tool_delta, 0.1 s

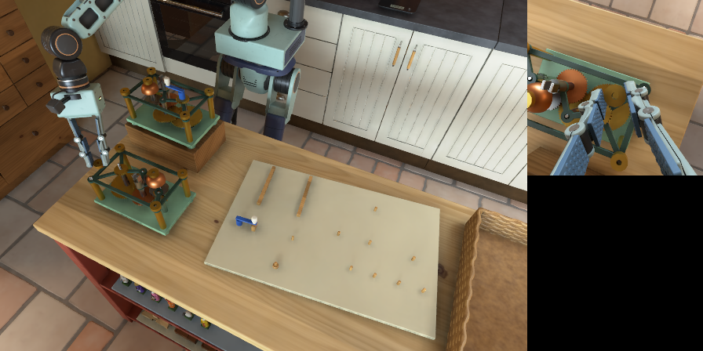R -418 690 621, 5 94 -34, -99 0 -13, 27. Base. Camera 1703, 1 77 63, 100 -1 0

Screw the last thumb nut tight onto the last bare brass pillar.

R491535518497501505474 B500500500
